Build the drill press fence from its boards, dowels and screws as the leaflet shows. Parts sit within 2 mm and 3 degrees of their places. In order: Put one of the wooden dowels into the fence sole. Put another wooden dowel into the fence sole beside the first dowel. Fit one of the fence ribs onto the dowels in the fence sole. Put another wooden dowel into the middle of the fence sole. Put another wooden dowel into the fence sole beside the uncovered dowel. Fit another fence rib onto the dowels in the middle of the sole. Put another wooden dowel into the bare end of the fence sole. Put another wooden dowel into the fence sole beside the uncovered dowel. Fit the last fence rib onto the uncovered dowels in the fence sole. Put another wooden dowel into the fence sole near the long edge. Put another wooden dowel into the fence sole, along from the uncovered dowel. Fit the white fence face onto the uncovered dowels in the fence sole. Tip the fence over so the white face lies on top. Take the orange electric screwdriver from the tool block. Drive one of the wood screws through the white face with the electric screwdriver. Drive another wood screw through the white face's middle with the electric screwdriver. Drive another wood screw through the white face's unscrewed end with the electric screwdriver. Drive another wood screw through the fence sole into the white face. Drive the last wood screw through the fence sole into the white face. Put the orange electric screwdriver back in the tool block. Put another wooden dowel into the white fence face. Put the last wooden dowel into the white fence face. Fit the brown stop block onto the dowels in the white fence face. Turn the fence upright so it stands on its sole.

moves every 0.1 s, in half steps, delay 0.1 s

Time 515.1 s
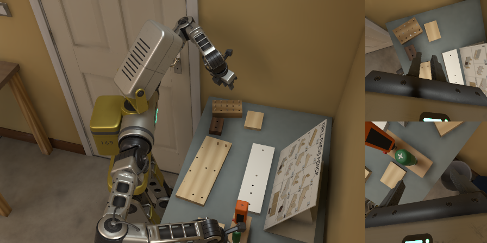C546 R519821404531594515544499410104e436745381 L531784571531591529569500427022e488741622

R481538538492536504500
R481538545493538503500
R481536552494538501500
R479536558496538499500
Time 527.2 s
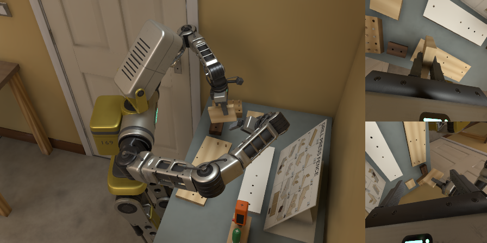C546 R537774487465582546412454514104e501738416 L527809551517598491481494402018e490755623

R476524412475484473500 L488592489512524518500e534524472
R476524412475484473500 L489590495512526518500
R476524412474486474500 L494580498510524514500
R477522411474486474500e449490450 L496562499508518510500
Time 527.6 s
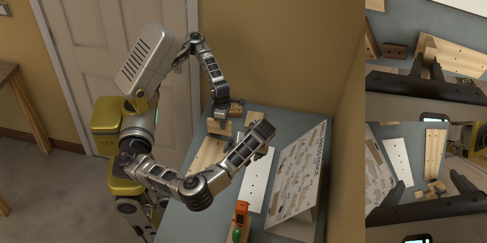C546 R533778470476593529404472511104e494737407 L525826550504600497466499406018e496759618

R475524410471488475500 L497538500505510506500
R475524410471488475500 L497516500502504504500
R478520419474490477500
R486514436480492483500
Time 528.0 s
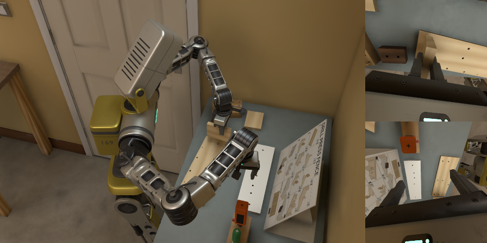C546 R527783451493599508400493505104e483736397 L524834550500600500460500409018e499762615

R490510462487496491500
R495504482
R498500496498500499500
hold
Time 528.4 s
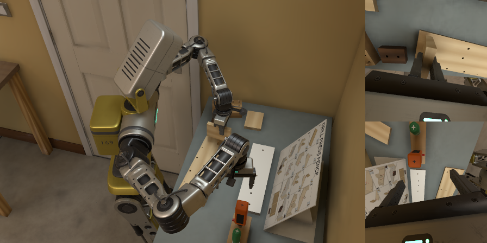C546 R526785444500600500400500503104e477738392 L524833550500600500460500409018e499762615

hold
R502500501 L501518498
L501536498
L500534500
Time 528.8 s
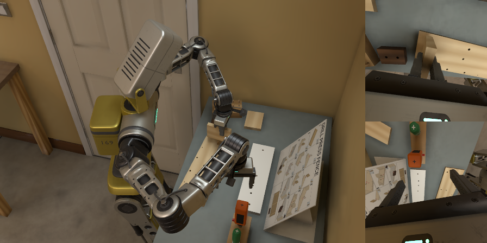C546 R526785444500600500400500503104e477738392 L524837550500600500460500408018e499764615

L500520500
L500512500
L500510500
L500514500
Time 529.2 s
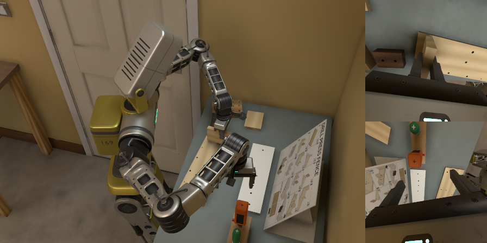C546 R526785444500600500400500503104e477738392 L524840550500600500460500408018e499766614

L500516500
L500520500
L500526500
hold
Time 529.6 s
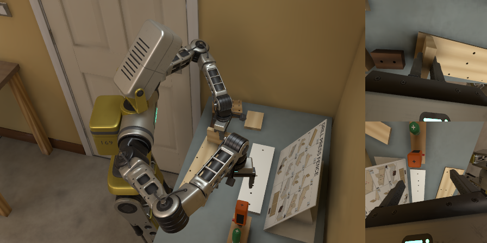C546 R525785444500600500400500503104e477738392 L524842550500600500460500408018e500767614

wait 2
L500512500
L500504500500500500513
L500502500
hold
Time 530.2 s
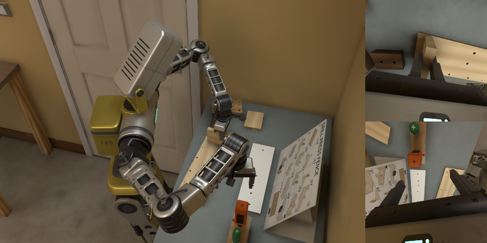C546 R526785444500600500400500503104e477738392 L524842550500600500460500408019e500767614

hold
L500494500
R500500500 L500476500
L499456502
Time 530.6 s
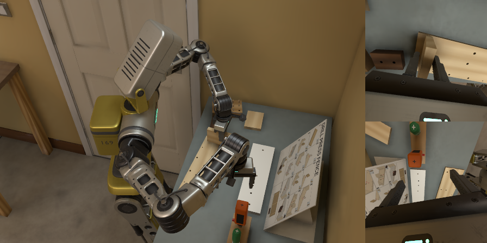C546 R526785444500600500400500503104e477738392 L524842550500600500460500408031e500767614

L499448502
L497450500
L497470500
hold
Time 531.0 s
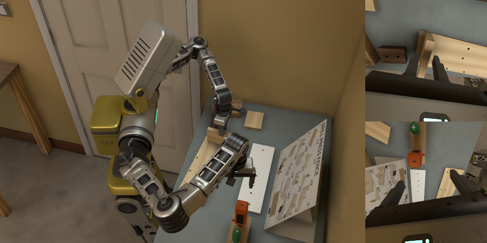C546 R526785444500600500400500503104e477738392 L524832550500600500460500408031e498763616

L500500500
L500500500500500500470
L500500500
hold
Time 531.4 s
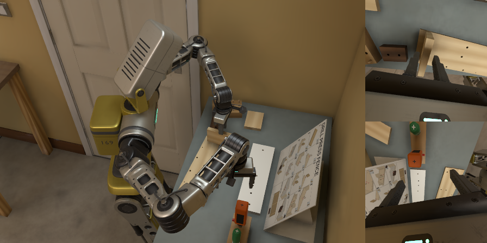C546 R526785444500600500400500503104e477738392 L524831550500600500460500408029e498762616

hold
L500502500
L500510500
L500518500
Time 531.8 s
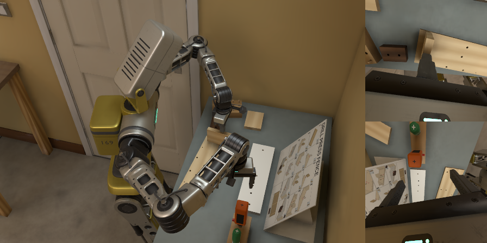C546 R526785444500600500400500503104e477738392 L524831550500600500460500408000e498762616

L500524500
L500524500
L500528500
L500536500
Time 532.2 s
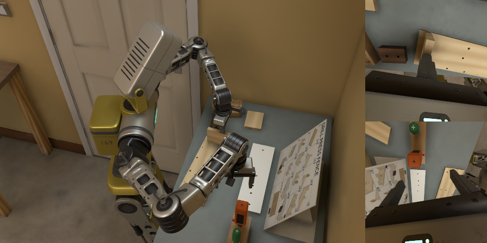C546 R525785444500600500400500503104e477738392 L524834550500600500460500408000e498764616

L500538500
L500542500
L502580501e506526492
L502618501
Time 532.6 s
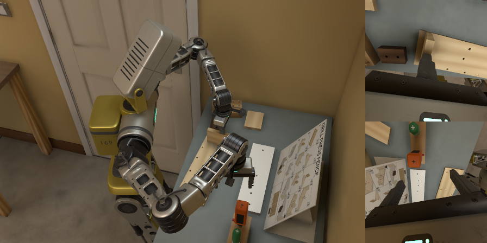C546 R525785444500600500400500503104e477738392 L524835550500600500460501408000e499764615

L504504501500500500510
L504504501500500500505
R503500500
hold
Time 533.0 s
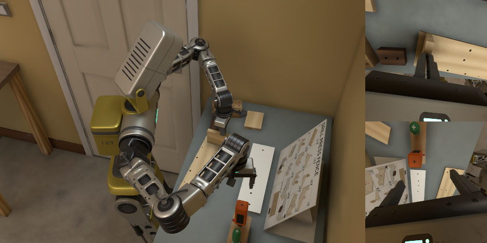C546 R526785444500600500400500503104e477738392 L524836550500600500460500408000e499764615

hold
L500480500
L500456500
L502442501500498497500
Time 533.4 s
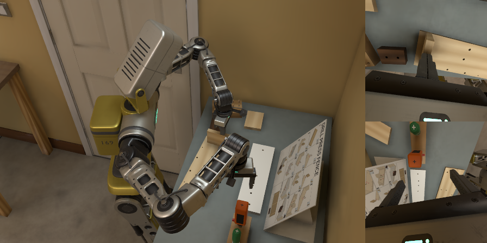C546 R526785444500600500400500503104e477738392 L524833550500600500460500408000e499764615

L503442507499494494500
L507444529497490491500
L512448560496488488500
L514470588498486486500
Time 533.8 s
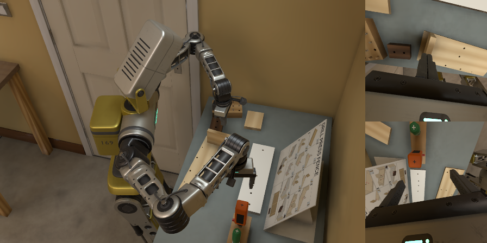C546 R526785444500600500400500503104e477738392 L526820556507600499466501406000e492758622

L517492602496486485519
L516508606496486485500
L516514606498486486500
L516518606498486486500
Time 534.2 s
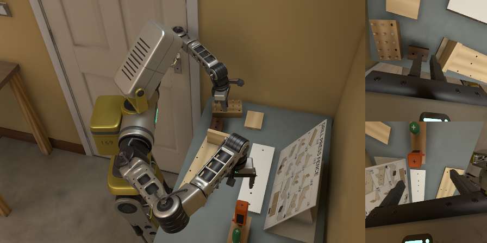C546 R526785444500600500400500503104e477738392 L529820578518598497476502403019e472760634

L519520606498486486500
L517524605498486486500
L517532602498488486500
L514550588496486485500
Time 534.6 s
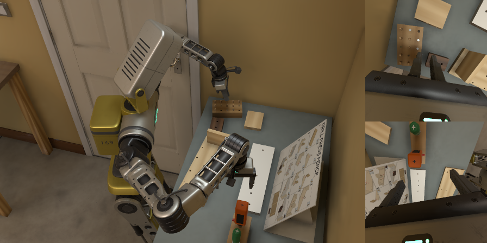C546 R526785444500600500400500503104e477738392 L532824598527596497485501401019e459761638

L511566568496486485500
L506566536498490489500
L504554512499492492500
L501532498
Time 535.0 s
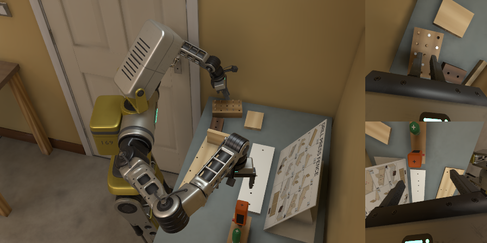C546 R526785444500600500400500503104e477738392 L535838610536593498494500400019e453762639

hold
hold
hold
L503520500501500498500
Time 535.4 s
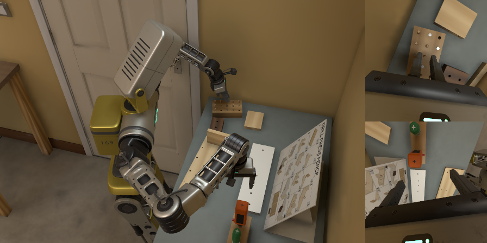C546 R526785444500600500400500503104e477738392 L534840610537593498495500400019e453763639

L503540500
L501544498
L501534498
L500522500
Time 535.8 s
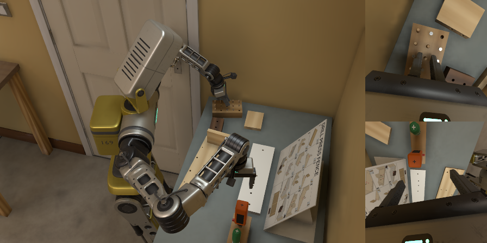C546 R526785444500600500400500503104e477738392 L535848610537593498495500400019e456764638

L499514502
L500508500
hold
hold
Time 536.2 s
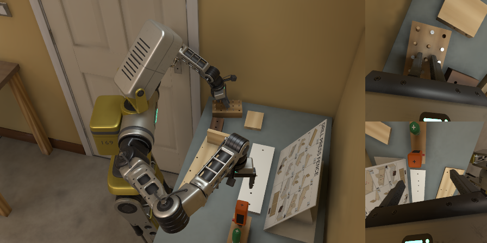C546 R526785444500600500400500503104e477738392 L535850610537593498495500400019e457765638

L500500500500500500481
hold
hold
hold
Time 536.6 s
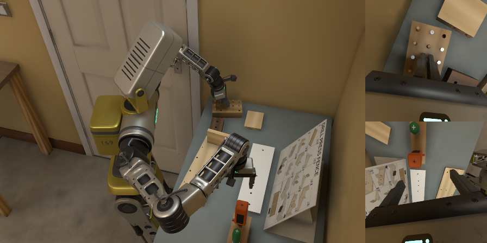C546 R526785444500600500400500503104e477738392 L535850610537593498495500400006e457765638

hold
hold
hold
L500488500
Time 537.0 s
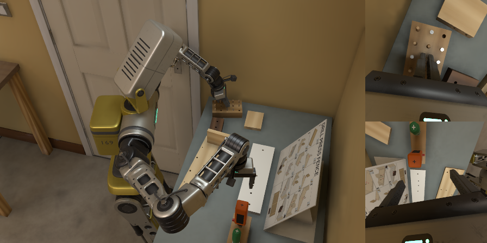C546 R526785444500600500400500503104e477738392 L535850610537593498495500400006e457765638

L500474500
L500456500
L500446500
L498446499499502502500
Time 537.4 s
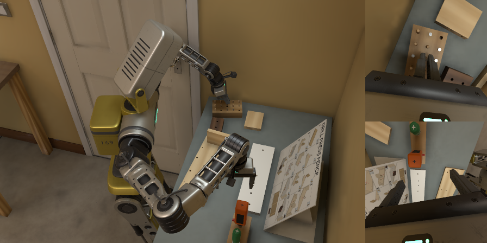C546 R526785444500600500400500503104e477738392 L535841610538593498495500400006e454763638

L498446496499504504500
L495438479498508506500
L490432459500510507500
L483452430500510507500
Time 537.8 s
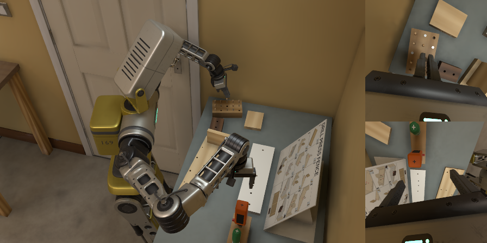C546 R526785444500600500400500503104e477738392 L534830607535594496491499400006e452762639

L479478407500510507500
Re500500500 L479496400501510506500e550496491
L478500399501510506500
L478500399502508504500
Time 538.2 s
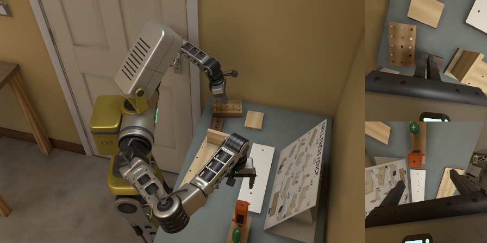C546 R526785444500600500400500503104e477738392 L530825588530595494483500401006e458762638

L476502398502508504500
L479500397502510501500
L481500399500510500500e585498462
L478502399500508500500
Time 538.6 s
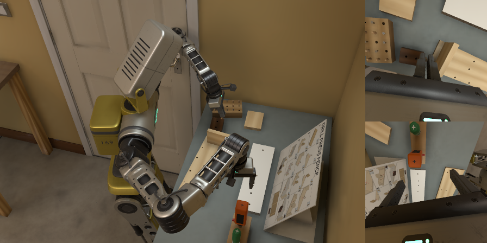C546 R526785444500600500400500503104e477738392 L525825566528596494477501403006e474762633

L478502399500508500500
L478504399501510498500
L481504399500510497500
L481508399498508496500e580510414
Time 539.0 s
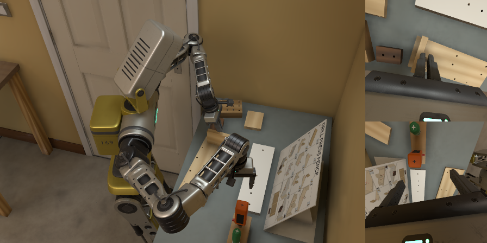C546 R526785444500600500400500503104e477738392 L520826544528596493470502405006e493762621

L481512399498508496500e574510405
L479520400498508496500
L480530406496508495500
L487552425495508494500
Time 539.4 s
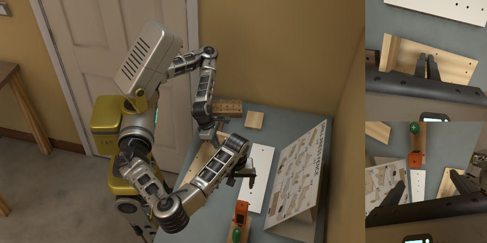C546 R526785444500600500400500503104e477738392 L516830520531594490464501407006e511768596

L492572448495508494500
L496572475496506495500
L499556492496506495500e496530492
L500530500
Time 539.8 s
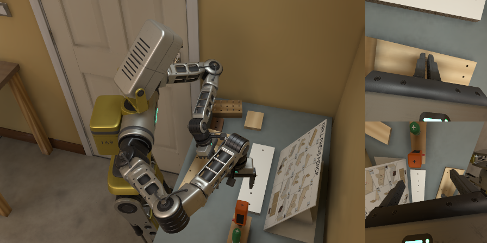C546 R526785444500600500400500503104e477738392 L514844513534593485460500408006e513777589

hold
L500500503
hold
hold
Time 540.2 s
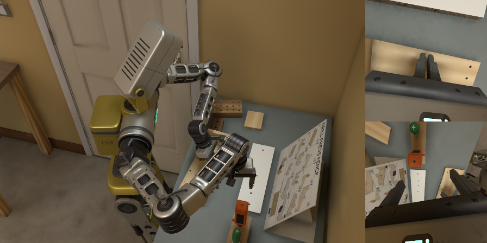C546 R526785444500600500400500503104e477738392 L514845513535593485459500409006e512778589

hold
L500518500
L500532500
L498530499
L498518499
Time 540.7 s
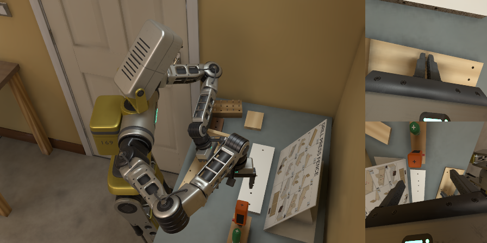C546 R526785444500600500400500503104e477738392 L514849513535593485459500409006e512780589

L500510500
L500510500
L500510500
L501508498
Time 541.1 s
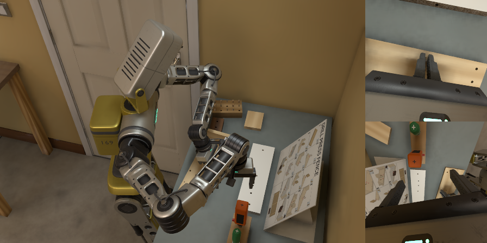C546 R526785444500600500400500503104e477738392 L514852513535593485460500409006e511782589

L501508498
hold
hold
L501514498
L501520498
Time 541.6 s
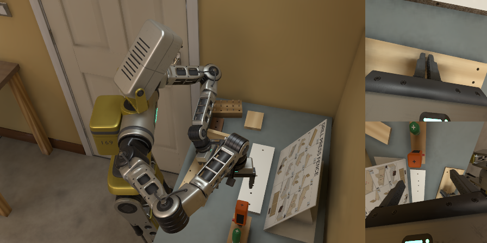C546 R526785444500600500400500503104e477738392 L514852513535593485459500409006e511782589

L501524498
L500528500
L500526500
hold
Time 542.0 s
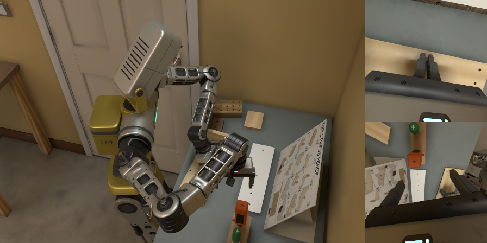C546 R525785444500600500400500503104e477738392 L514854513536592484459500409006e511783589

hold
L500512500
L500504500502500504516
L500502500
hold
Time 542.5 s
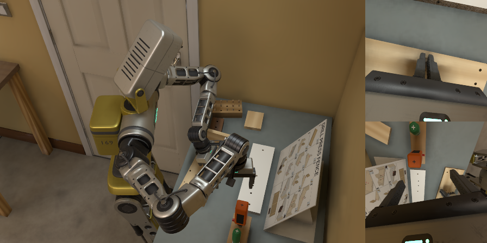C546 R526785444500600500400500503104e477739392 L514854513535592485459500409008e511783589

hold
L500494500
L500470500e506478502
L500444500500498500500e510464502
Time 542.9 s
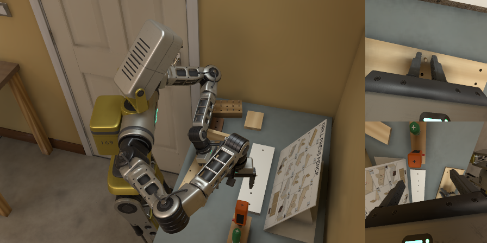C546 R526785444500600500400500503104e477738392 L514854513534593485459500409022e511783589

L500436500500494500500e510462502
L504440505500490500500
L519436525500484500500
L534436548500478500500
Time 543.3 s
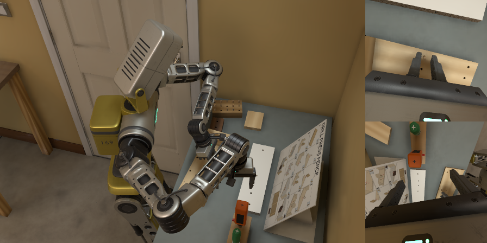C546 R526785444500600500400500503104e477738392 L515842513535593486463500407022e513776589

L548450570500476500500
L560468586500476500500
L562482592500476500500e457470575
L560488596500476500497
